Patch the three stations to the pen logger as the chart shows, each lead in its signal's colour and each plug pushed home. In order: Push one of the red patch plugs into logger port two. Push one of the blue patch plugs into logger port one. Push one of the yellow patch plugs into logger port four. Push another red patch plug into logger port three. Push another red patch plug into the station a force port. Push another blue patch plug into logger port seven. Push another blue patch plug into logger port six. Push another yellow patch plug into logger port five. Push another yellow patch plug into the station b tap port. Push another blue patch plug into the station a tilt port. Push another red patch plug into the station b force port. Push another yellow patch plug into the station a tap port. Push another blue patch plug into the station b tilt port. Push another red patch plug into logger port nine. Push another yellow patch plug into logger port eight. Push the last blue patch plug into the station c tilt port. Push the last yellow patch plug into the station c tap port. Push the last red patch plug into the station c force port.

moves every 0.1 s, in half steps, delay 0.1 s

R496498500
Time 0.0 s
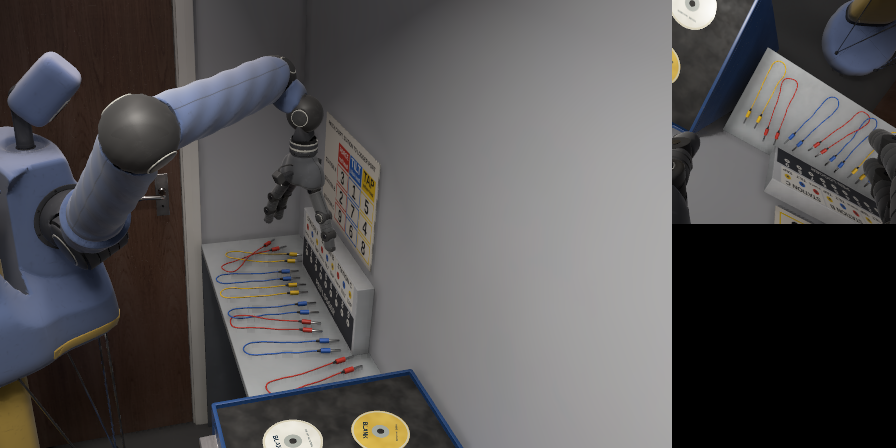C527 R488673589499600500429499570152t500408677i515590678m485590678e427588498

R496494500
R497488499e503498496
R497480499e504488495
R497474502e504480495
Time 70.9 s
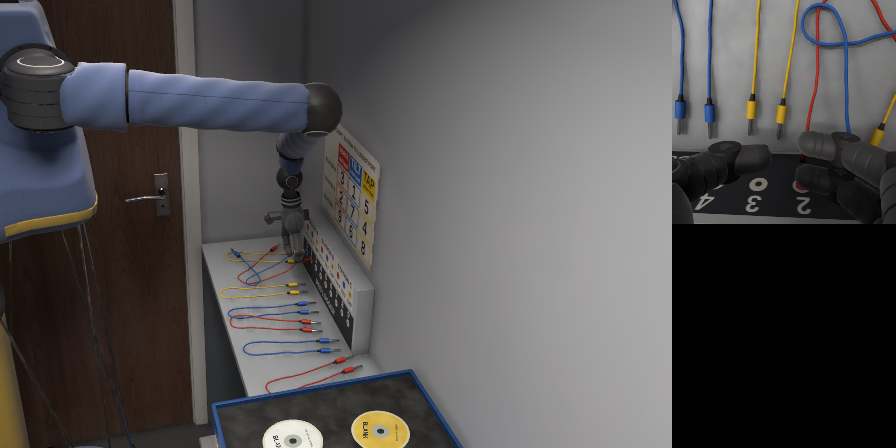C527 R482760702509600500478502598020t500478659i515520660m485521660e495614612

R497502458503504498500
R497498479
hold
hold
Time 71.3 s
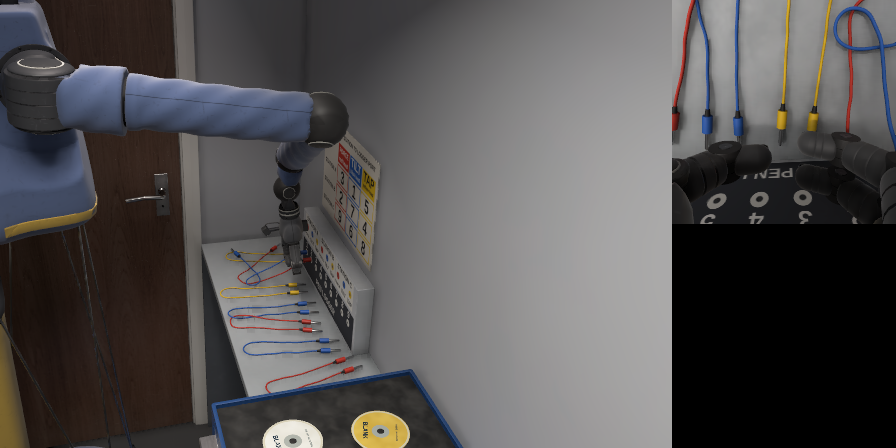C527 R482761694511599502481500598020t500478659i515520660m485521660e496615605

hold
R497520499499502498500
R499542498
R498560497500502496500e492544511
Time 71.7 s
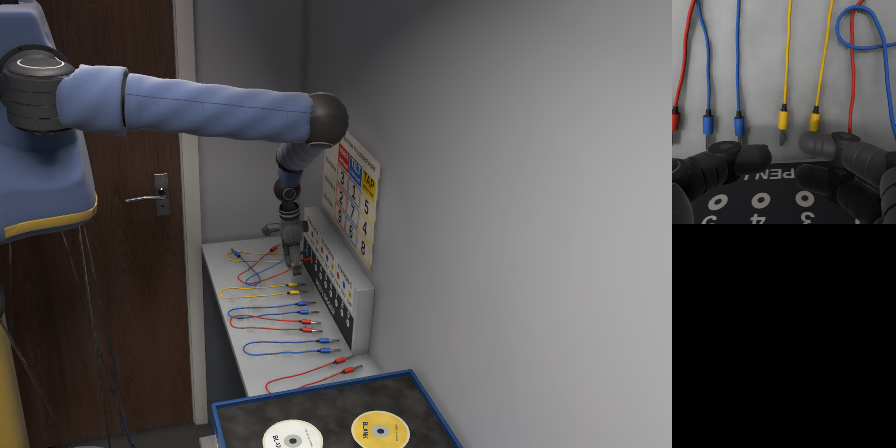C527 R482766694511599501482501598020t500478659i515520660m485521660e495618606

R501568497e491548512
R496562497501502497500e491546512
R496550497e491540509
R498532501e494526506
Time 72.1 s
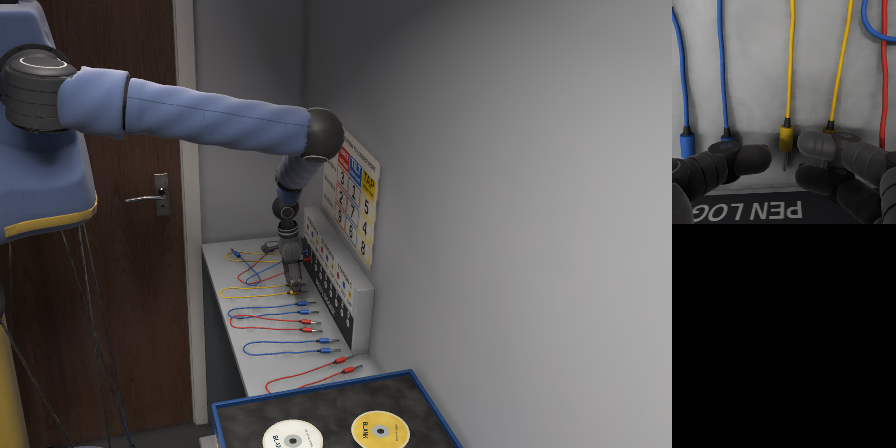C527 R482778693513599501484501599020t500478659i515520660m485521660e493627608

R497522499
R497516499499504498500m500499500
R500514496499508498500
R501514497497508499500
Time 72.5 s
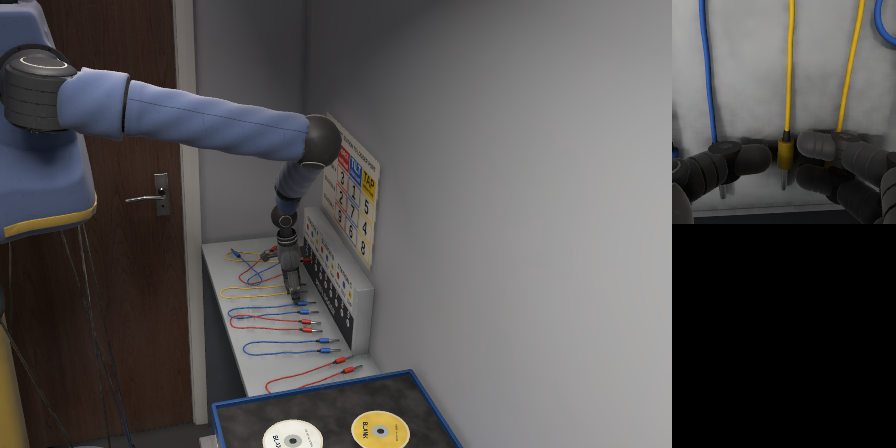C527 R482782693513599503485499599020t500478659i515520659m485521660e493629608

R503512496t500505500i500498501m500496500
Ri500497501m500495500
R502508499
Rt500503500i500497501m500496501
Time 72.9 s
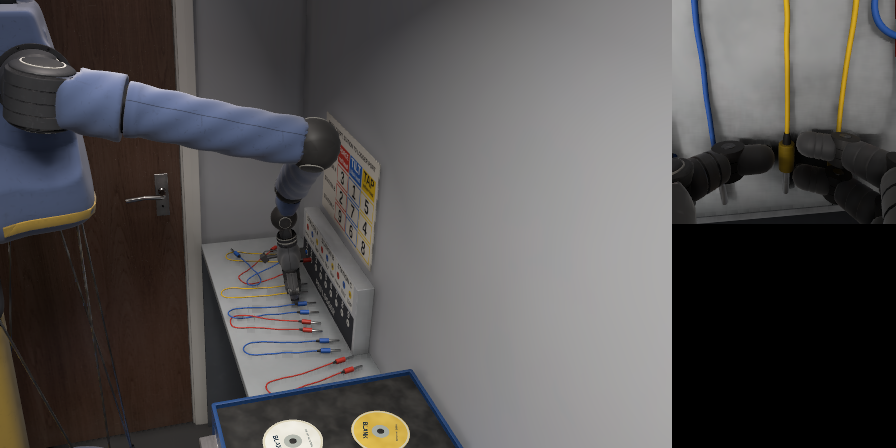C527 R482783693513599503487498599013t500482659i515518659m485517659e493630607

Rt500503500i500497501m500496501
Rt500503500m500496501
Rt500504500i500497502m500495500
Rt500499500m500501500
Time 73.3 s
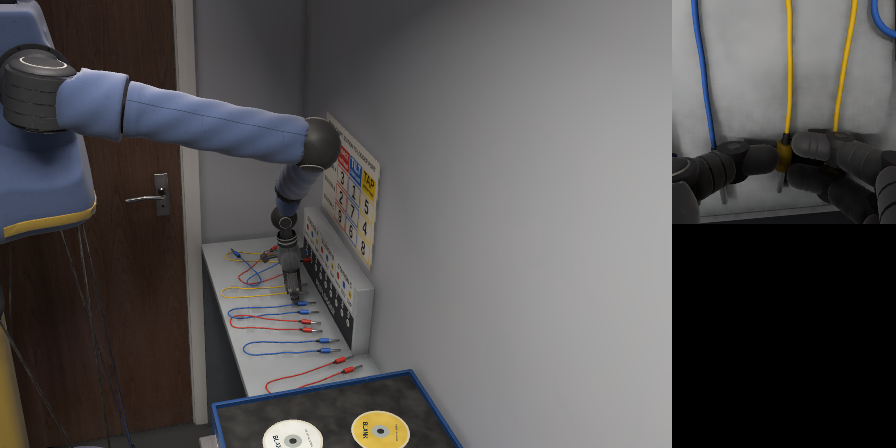C527 R482782693513599503487498599008t500484659i515515659m485513661e493630607

Ri500497501m500501499
R501504497t500501499i500501501m500498499
R499498498t500505498i500500499m500496499
Rt500508496i500497499m500493498
